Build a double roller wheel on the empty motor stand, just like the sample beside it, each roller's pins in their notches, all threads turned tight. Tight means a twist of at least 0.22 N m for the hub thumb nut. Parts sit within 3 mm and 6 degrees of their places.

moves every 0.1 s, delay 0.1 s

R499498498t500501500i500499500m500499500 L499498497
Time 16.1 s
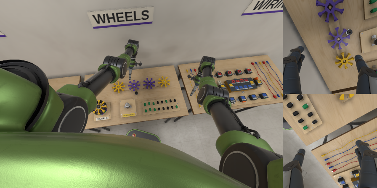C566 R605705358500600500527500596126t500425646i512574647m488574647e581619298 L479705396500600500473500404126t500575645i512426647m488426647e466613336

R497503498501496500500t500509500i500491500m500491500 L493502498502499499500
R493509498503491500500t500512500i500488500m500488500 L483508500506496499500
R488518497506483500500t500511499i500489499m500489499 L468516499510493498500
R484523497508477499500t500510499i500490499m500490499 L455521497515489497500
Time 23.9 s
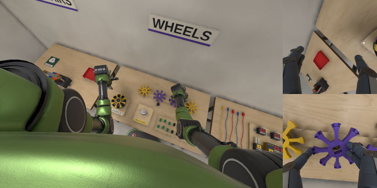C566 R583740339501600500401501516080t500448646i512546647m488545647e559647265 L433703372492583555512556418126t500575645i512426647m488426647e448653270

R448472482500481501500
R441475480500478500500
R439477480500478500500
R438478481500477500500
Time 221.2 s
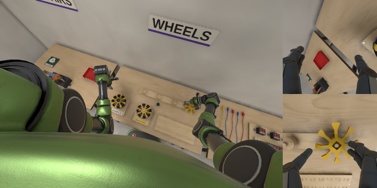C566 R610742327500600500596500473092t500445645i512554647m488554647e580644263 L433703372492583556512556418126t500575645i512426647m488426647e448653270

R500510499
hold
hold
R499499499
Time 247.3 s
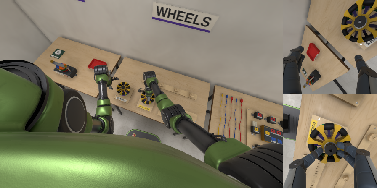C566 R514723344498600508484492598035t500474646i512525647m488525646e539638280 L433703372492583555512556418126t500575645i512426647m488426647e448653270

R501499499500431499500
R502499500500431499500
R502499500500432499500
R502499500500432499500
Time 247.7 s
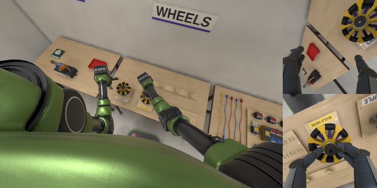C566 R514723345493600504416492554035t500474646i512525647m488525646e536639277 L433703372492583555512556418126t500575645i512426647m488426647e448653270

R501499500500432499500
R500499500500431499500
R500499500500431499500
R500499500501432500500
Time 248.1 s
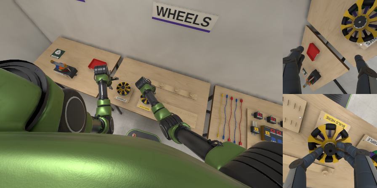C566 R514723345493600498404492474035t500474646i512525647m488525646e538644268 L433703372492583556512556418126t500575645i512426647m488426647e448653270

R500499500501432500500
R500499499501432500500
R500499500501433500500
R500500499501435500500
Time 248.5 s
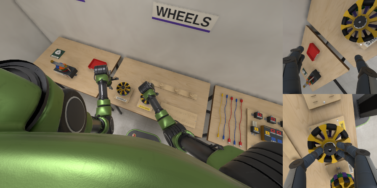C566 R513723346497600493455492411035t500474646i512525647m488525646e543648258 L433703373492583556512556418126t500575645i512426647m488426647e448653271

R499499500501441500500
R500499500502460500500
hold
hold
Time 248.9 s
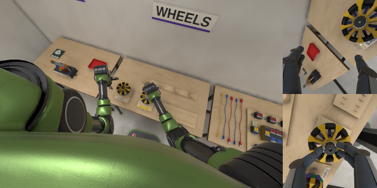C566 R513723346501600493516493401035t500474646i512525647m488525646e547650253 L433703373492583556512556418126t500575645i512426647m488426647e448653271

R501500499
hold
Rt500505500i500495500m500495500
R502500498
R502500497499501500500t500505500i500495500
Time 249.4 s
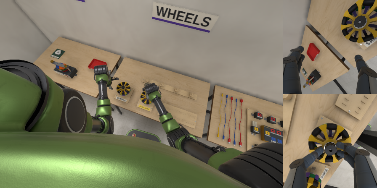C566 R513723346501600494518494402030t500476646i512523647m488523646e547650253 L433703373492583556512556418126t500575645i512426647m488426647e448653271

R502500497499502500500t500505500i500495500m500495500
R502499498500505500500t500501500i500495500
R502500498500514500500i500498500m500501500
R502500498500527500500t500506498i500497499m500498499
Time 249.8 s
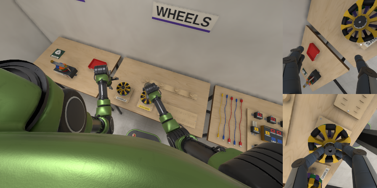C566 R514723346501600493514493401025t500477646i512519647m488520647e547650253 L433703373492583555512556418126t500575645i512426647m488426647e448653270

R501500498500544500500t500511496i500496498m500494498
R501500498500557500500t500514495i500493497m500492497
R501499498500566500500i500494498m500493498
R502499498500571500500t500512496
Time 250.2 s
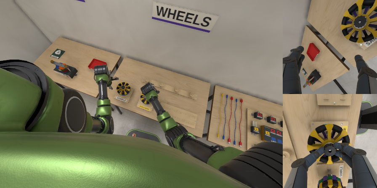C566 R514724345497600493461492408023t500479645i512517646m488519646e545650255 L433703372492583555512556418126t500575645i512426647m488426647e448653270

R501499498500572499500
R501499498500573499500
R501499498500572499500m500493498
R501499498500572500500
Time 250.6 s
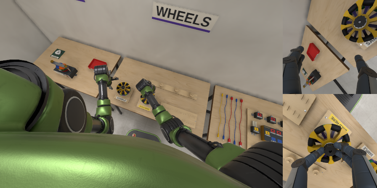C566 R514724345492600498405492471022t500479645i512518646m488519646e539646264 L433703372492583556512556418126t500575645i512426647m488426647e448653270

R501499498499572500500
R501499498499572500500
R501499498499572500500
R501499498499572500500
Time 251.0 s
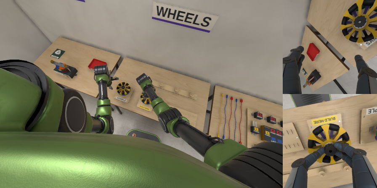C566 R514724345493600504416492554022t500480645i512518646m488520646e536640276 L433703372492583556512556418126t500575645i512426647m488426647e448653270

R501499499500572500500
R501499499500573500500
R501499499500573500500
R501499499500573501500
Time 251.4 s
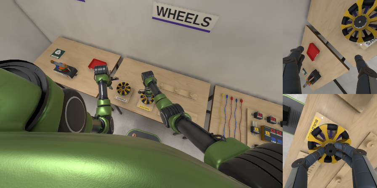C566 R514724345500600508488492599022t500480645i512519646m488520646e538637281 L433703372492583555512556418126t500575645i512426647m488426647e449653270

R501499500500572501500t500510497i500492497m500491497
R501499500500573501500
R502499499500573501500
R502499499501573501500
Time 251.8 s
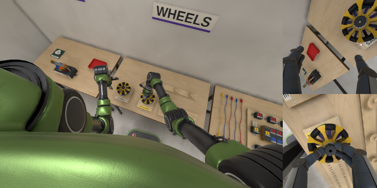C566 R513724345506600505568493573022t500480645i512518646m488519646e543641276 L433703372492583555512556418126t500575645i512426647m488426647e449653270

R502499499501573501500
R502499499502573501500
R502499499502573500500i500493498m500493498
R502499498502572500500
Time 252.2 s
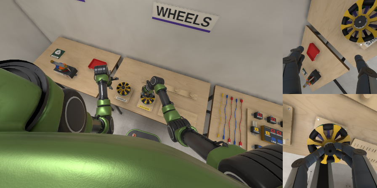C566 R513724345508600498600492494022t500479645i512518646m488519646e548647264 L433703372492583555512556418126t500575645i512426647m488426647e449653270

R502499498502569500500
R502499498502564500500
R501499499502549501500
R501499499502528500500
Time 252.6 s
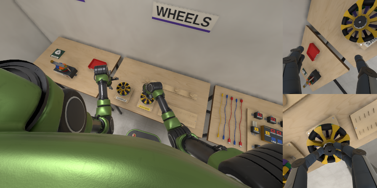C566 R513724345505600493563492423022t500478646i512517646m488518646e548650255 L433703372492583555512556418126t500575645i512426647m488426647e448653270

R501499499502511500500
hold
hold
R501499498501499499500i500495498m500495498
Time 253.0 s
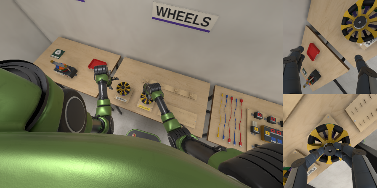C566 R513724346503600493550493414022t500478646i512517646m488518646e548650253 L433703372492583556512556418126t500575645i512426647m488426647e448653270

R501499498501494499500t500505498i500498499m500497499
R501499498501486499500t500499500i500500501m500499500
R501499498501469500500t500498500i500501500m500502500
R501499498500453500500t500498500i500503500m500503500
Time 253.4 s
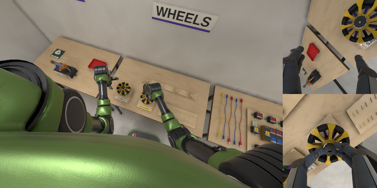C566 R513724345504600494558493419025t500477646i512518647m488518646e548650253 L433703372492583555512556418126t500575645i512426647m488426647e448653270

R500499498500441500500t500497500i500504500m500505500
R500499499500435500500i500504500
R500499499501432501500t500498500
R500499500501431501500t500499500
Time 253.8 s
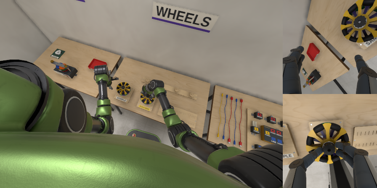C566 R513724345508600498597492476032t500473646i512522646m488523646e548649259 L433703373492583556512556418126t500575645i512426647m488426647e448653271

R500499499500431501500t500501500i500502500m500501500
R500499499500432500500t500501500i500502500m500502500
R501499498499432500500i500502500
R501499498499432500500
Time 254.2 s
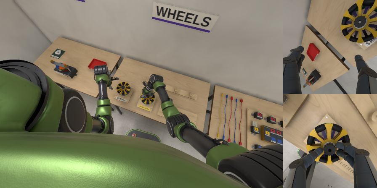C566 R513724345506600505583492556034t500473646i512524646m488524646e546644270 L433703372492583555512556418126t500575645i512426647m488426647e448653270

R501498498499431500500i500501500
R501498498499431500500
R501498498500432500500
R501499498500432499500
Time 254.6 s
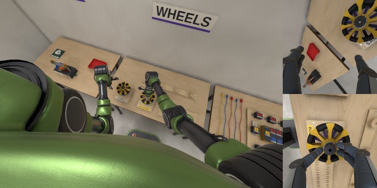C566 R514724345501600508514492599035t500473646i512525646m488525646e541639279 L433703372492583555512556418126t500575645i512426647m488426647e448653270

R501499498500432499500
R501499499500431499500
R501499499500431499500
R501499499500432499500
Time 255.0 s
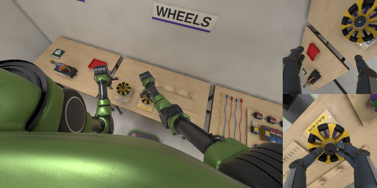C566 R514724345495600506437492577035t500473646i512525646m488525646e537637280 L433703372492583555512556418126t500575645i512426647m488426647e448653270

R501499499500432499500
R501499499500432499500
R502499499500431499500
R501499499500431499500
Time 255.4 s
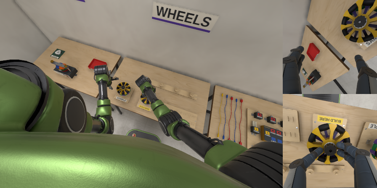C566 R514724345492600501400492505035t500473646i512525646m488525646e536642272 L433703372492583555512556418126t500575645i512426647m488426647e448653270

R501499499500432499500
R501499499501432500500
R500500499501432500500
R500500499501432500500
